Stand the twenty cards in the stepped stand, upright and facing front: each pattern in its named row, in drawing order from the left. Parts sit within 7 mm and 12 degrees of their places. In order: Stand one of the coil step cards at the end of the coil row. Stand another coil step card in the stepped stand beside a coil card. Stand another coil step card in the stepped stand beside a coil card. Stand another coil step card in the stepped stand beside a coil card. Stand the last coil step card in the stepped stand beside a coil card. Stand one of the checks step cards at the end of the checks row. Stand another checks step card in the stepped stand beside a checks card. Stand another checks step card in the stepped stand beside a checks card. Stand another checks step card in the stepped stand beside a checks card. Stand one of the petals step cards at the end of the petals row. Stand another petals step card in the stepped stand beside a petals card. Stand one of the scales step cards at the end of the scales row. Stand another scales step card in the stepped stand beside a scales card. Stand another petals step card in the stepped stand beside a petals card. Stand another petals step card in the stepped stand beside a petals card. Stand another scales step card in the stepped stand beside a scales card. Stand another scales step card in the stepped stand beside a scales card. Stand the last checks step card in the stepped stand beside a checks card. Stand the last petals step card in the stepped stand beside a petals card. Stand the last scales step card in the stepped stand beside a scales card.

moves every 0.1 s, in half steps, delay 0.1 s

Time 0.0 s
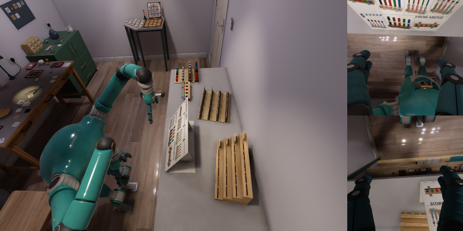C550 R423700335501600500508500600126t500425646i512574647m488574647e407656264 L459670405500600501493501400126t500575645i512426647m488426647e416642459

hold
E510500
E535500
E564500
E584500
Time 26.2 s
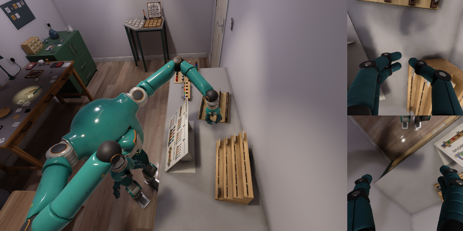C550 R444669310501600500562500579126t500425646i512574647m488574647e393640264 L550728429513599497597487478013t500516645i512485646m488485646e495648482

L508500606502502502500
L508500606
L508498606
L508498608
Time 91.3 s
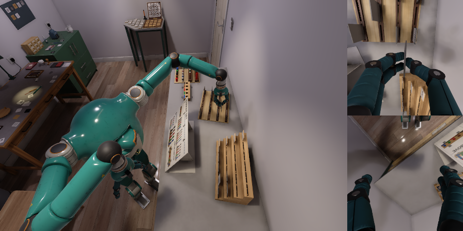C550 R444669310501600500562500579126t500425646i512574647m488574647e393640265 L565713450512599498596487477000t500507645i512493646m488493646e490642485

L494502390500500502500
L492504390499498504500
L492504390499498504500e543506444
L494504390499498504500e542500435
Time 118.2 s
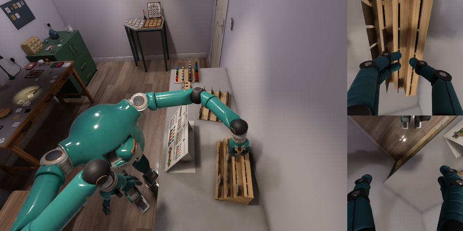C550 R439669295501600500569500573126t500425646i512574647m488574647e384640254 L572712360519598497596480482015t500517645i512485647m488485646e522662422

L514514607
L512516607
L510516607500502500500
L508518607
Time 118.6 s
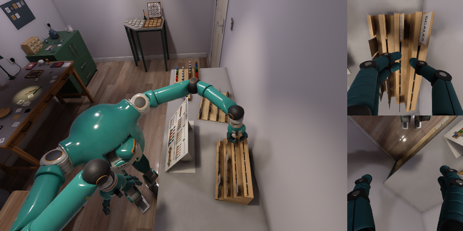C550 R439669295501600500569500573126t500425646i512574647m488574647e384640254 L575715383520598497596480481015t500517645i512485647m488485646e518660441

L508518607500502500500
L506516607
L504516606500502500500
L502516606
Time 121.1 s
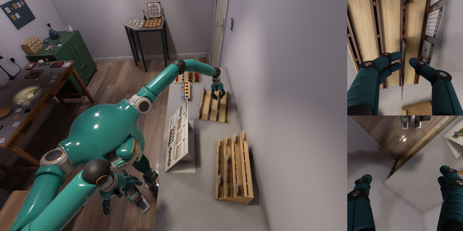C550 R439669295501600500569500573126t500425646i512574647m488574647e384640254 L570737494519598495595480477015t500517645i512485647m488485646e496646472

L502538500t500497500i500504500m500503500
L504538500t500496500i500505500m500504500
L504528500i500505500
L502514500t500496500i500505500m500504500
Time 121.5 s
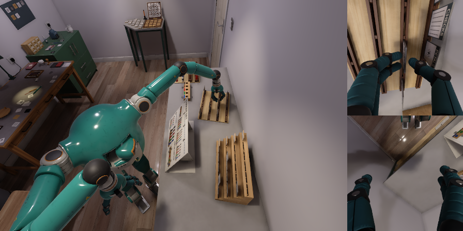C550 R439669295501600500569500573126t500425646i512574647m488574647e384640254 L570743494519598495595481476010t500514645i512487647m488487646e498650471

Lt500496500i500505500m500504500
Lt500496500i500505500m500504500
Lt500496500i500505500m500504500
Lt500501500i500501499m500504500
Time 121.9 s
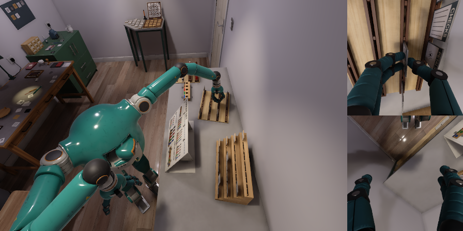C550 R439669295501600500569500573126t500425646i512574647m488574647e384640254 L571745494519598495595480476002t500510645i512492647m488491646e499652471

L498486500t500499500i500502499m500501500
L498470498t500488494i500510495m500507496
L499450490t500477487i500518491m500515492
L497442476t500471482i500523487m500521488
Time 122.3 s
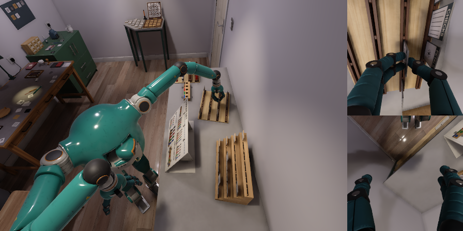C550 R439669295501600500569500573126t500425646i512574647m488574647e384640254 L571742494519598495595480476000t500510645i512493647m488493646e498649471

L497446448t500473483
L497458418
L496466404
L496472398
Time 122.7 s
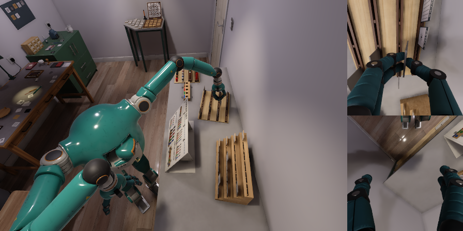C550 R439669295501600500569500573126t500425646i512574647m488574647e384640254 L570731483519598495595480476000t500507644i512494646m488493646e493639471

L496476396500498502500e490486501
L498476396
L498476398
L496480398
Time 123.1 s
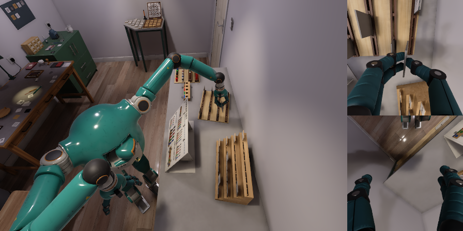C550 R439669295501600500569500573126t500425646i512574647m488574647e384640254 L569725460519598496595481477000t500507644i512494646m488493646e491635471

L496480396
L496478396498498502500
L496476398
L496478398
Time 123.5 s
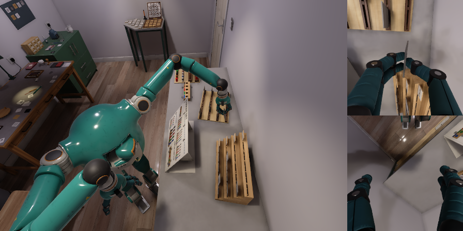C550 R439669295501600500569500573126t500425646i512574647m488574647e384640254 L568720437518598496596481478000t500507644i512494646m488493646e494637470

L496476398500498500500
L496476396
L496478398
L496480398500498502500
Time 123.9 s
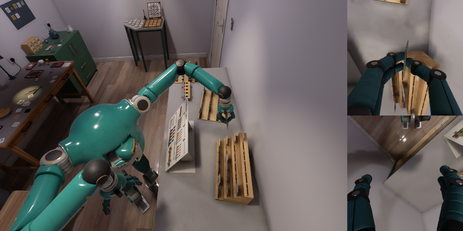C550 R439669295501600500569500573126t500425646i512574647m488574647e384640254 L567714414518598496596481479000t500507644i512494646m488493646e501646466

L498482396
L498484394e548542433
L496488394
L496492396500498500500
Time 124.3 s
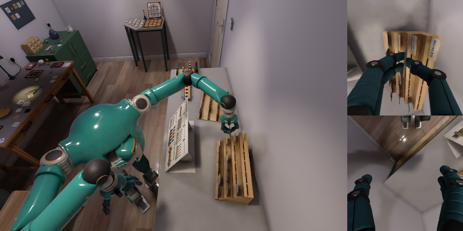C550 R439669295501600500569500573126t500425646i512574647m488574647e384640254 L567710391518598496596482480000t500507644i512494646m488493646e512657454

L496496396
L496496394
L496498394
L496502394
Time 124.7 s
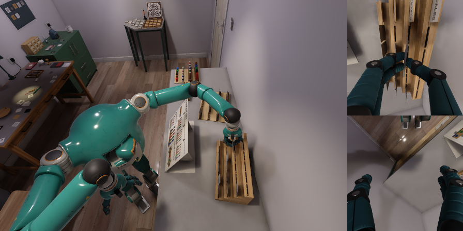C550 R439669295501600500569500573126t500425646i512574647m488574647e384640254 L566709368517598496596482481000t500507644i512494646m488493646e520663435

L498506394500498500500
L498508396
L498518404
L497526418
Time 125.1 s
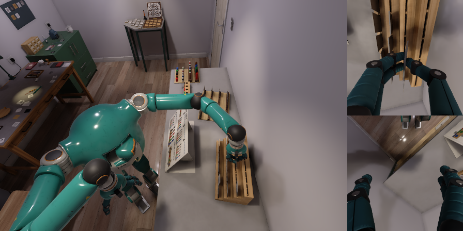C550 R439669295501600500569500573126t500425646i512574647m488574647e384640254 L565710345517598497597483481000t500507644i512494646m488493646e522666412

L499532448
L499532476
L500520494
L500506500498500500500
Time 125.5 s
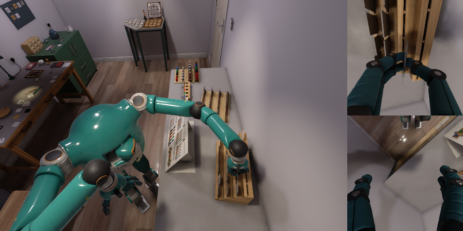C550 R439669295501600500569500573126t500425646i512574647m488574647e384640254 L564716332517598497597482481000t500507644i512494646m488493646e521669400

Lt500475485m500522488
hold
hold
L500500500e500482502
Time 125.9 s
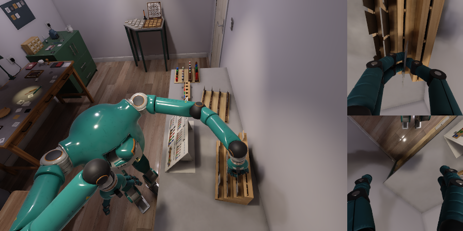C550 R439669295501600500569500573126t500425646i512574647m488574647e384640254 L564717332518598496597482481000t500508644i512494646m488494646e521669401

Le502466504
Le502460504
Le500464502
Le498462500
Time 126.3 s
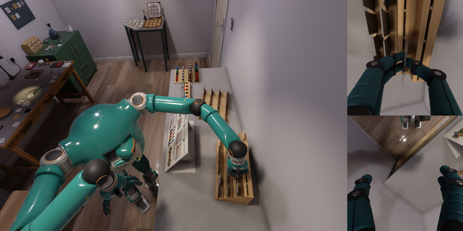C550 R439670295501600500569500573126t500425646i512574647m488574647e384640254 L564717332518598497597482481000t500508644i512494646m488494646e521664401

L500498500e498462498
Le498464498
Le496464496
Le494464494
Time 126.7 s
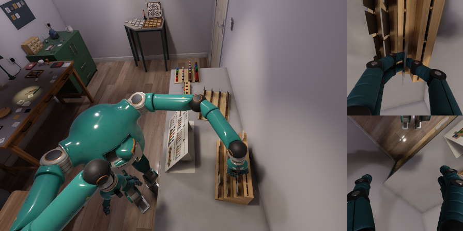C550 R439670295501600500569500573126t500425646i512574647m488574647e384640254 L564717332518598497597482481000t500508644i512494646m488494646e520655401

Le492464492
L500502500e493466490
Le493466488
Le493470488
